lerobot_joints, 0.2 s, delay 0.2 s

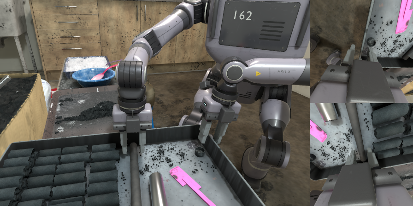R joints 66 17 -61 49 59 -90 -8, 582 -214 41, -1 0 -100, 56 -83 -1, 36. L joints 71 5 -89 81 68 -78 116, 439 -39 45, 9 -12 -99, 63 -76 15, 39. Torso joints 74. Camera 967 39 402, -80 -40 -44, -46 89 3
{"right_j1.pos": 65.6, "right_j2.pos": 17.2, "right_j3.pos": -61.2, "right_j4.pos": 48.6, "right_j5.pos": 59.2, "right_j6.pos": -90.0, "right_j7.pos": -8.4, "right_grip.pos": 38, "left_j1.pos": 70.8, "left_j2.pos": 5.3, "left_j3.pos": -89.0, "left_j4.pos": 80.7, "left_j5.pos": 67.8, "left_j6.pos": -78.4, "left_j7.pos": 115.7, "left_grip.pos": 42, "t1.pos": 74.0}

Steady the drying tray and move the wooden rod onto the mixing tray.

{"right_j1.pos": 64.7, "right_j2.pos": 16.5, "right_j3.pos": -61.3, "right_j4.pos": 46.9, "right_j5.pos": 58.7, "right_j6.pos": -88.2, "right_j7.pos": -9.1, "right_grip.pos": 38, "left_j1.pos": 70.8, "left_j2.pos": 5.3, "left_j3.pos": -89.0, "left_j4.pos": 80.7, "left_j5.pos": 67.7, "left_j6.pos": -78.4, "left_j7.pos": 115.7, "left_grip.pos": 0, "t1.pos": 74.1}
